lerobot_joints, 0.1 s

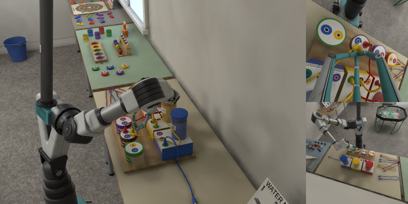R joints -22 137 18 116 -29 56 138, 433 -132 147, -23 37 -90, 50 84 22, 0, tips 0 -7 199, 5 1 199, -5 2 199. Torso joints 201. Base. Camera -390 -1326 1224, 52 66 -54, 78 -63 -3
{"j1.pos": -21.7, "j2.pos": 137.2, "j3.pos": 18.4, "j4.pos": 116.0, "j5.pos": -29.1, "j6.pos": 56.2, "j7.pos": 138.2, "grip.pos": 0, "thumb_x.pos": 0.0, "thumb_y.pos": -7.2, "thumb_z.pos": 199.1, "index_x.pos": 4.9, "index_y.pos": 1.4, "index_z.pos": 199.3, "middle_x.pos": -4.9, "middle_y.pos": 1.8, "middle_z.pos": 199.3, "t1.pos": 201.5, "forward.pos": 0.0, "left.pos": 0.0, "turn_left.pos": 0.0}

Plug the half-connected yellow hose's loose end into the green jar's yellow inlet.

{"j1.pos": -21.5, "j2.pos": 136.8, "j3.pos": 17.8, "j4.pos": 117.2, "j5.pos": -29.7, "j6.pos": 55.2, "j7.pos": 138.5, "grip.pos": 4, "thumb_x.pos": 0.0, "thumb_y.pos": -14.7, "thumb_z.pos": 198.6, "index_x.pos": 12.4, "index_y.pos": 5.9, "index_z.pos": 198.8, "middle_x.pos": -12.5, "middle_y.pos": 5.3, "middle_z.pos": 198.8, "t1.pos": 201.5, "forward.pos": -0.1, "left.pos": -0.2, "turn_left.pos": 0.0}
